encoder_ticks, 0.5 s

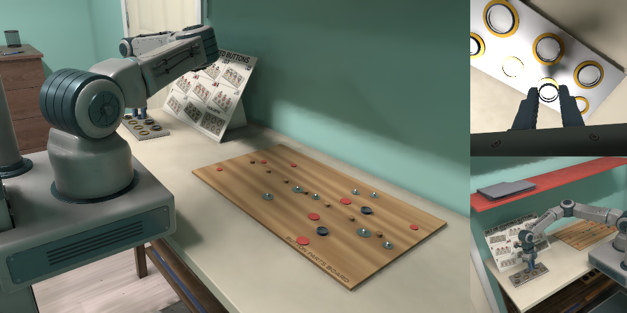R joints -22 81 80 83 -80 81 69, 347 522 61, 0 0 -100, 57 -82 0, 24. Torso joints 511. Base. Camera -82 -683 484, 52 74 -43, 83 -56 2
1796,2972,2956,2997,1138,2972,2833,24,511,0,0,2048

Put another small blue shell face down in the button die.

1695,3002,2947,2856,1128,2976,2760,19,511,0,0,2048
